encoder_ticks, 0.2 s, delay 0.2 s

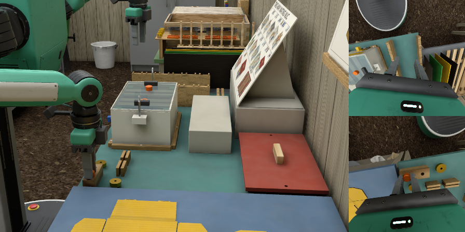R joints 102 94 -115 129 -99 80 -145, 371 -456 826, 0 0 -100, -1 100 0, 20. L joints 124 57 -110 135 -70 84 -126, 390 226 1001, 0 0 -100, 34 94 0, 43. Torso joints 553. Base. Camera 652 -1400 1344, -8 93 -36, 100 8 0
3204,3120,740,3511,920,2958,399,20,3463,2697,801,3582,1251,3008,613,43,553,0,0,2048

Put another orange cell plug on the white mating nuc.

3217,3125,768,3518,944,2993,398,0,3463,2697,801,3583,1251,3008,613,43,553,0,0,2048
